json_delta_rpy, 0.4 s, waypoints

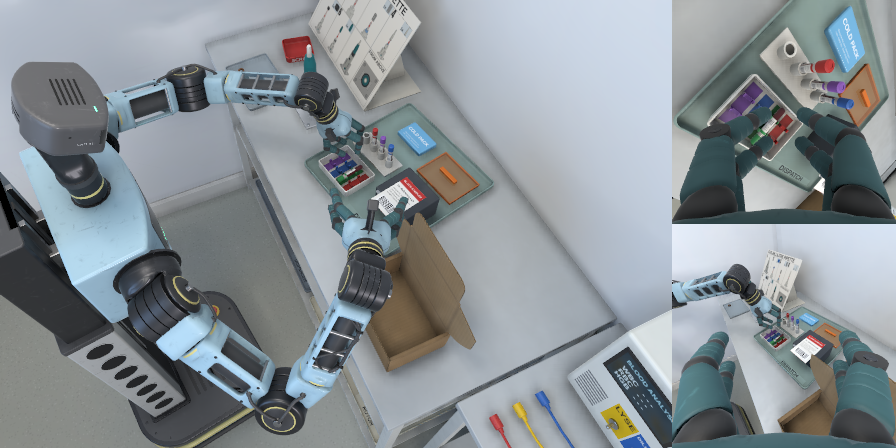R 477 -253 329, 55 74 -39, 78 -62 -6, 112, tips 19 -66 131, 19 66 131, -19 66 131, -19 -66 131. L 633 41 103, 37 -17 -91, 70 -60 40, 25, tips 19 21 131, 19 -21 131, -19 -20 131, -19 21 131. Base. Camera 139 -682 1174, 27 43 -86, 85 -53 0

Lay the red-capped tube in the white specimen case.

{"right": {"position": {"x": 0.5, "y": 1.1, "z": 0.8}, "rotation": {"roll": -0.1, "pitch": 0.0, "yaw": 0.0}}, "left": {"position": {"x": 24.4, "y": 20.1, "z": 0.0}, "rotation": {"roll": -21.3, "pitch": 14.3, "yaw": 28.7}, "thumb": {"thumb_x": 0.0, "thumb_y": 0.1, "thumb_z": 0.0}, "index": {"index_x": 0.0, "index_y": -0.3, "index_z": 0.0}, "middle": {"middle_x": 0.0, "middle_y": -0.2, "middle_z": 0.8}, "ring": {"ring_x": 0.0, "ring_y": -0.1, "ring_z": 0.4}}, "base": {"forward": 0.2, "left": -0.1, "turn_left": 0.0}}
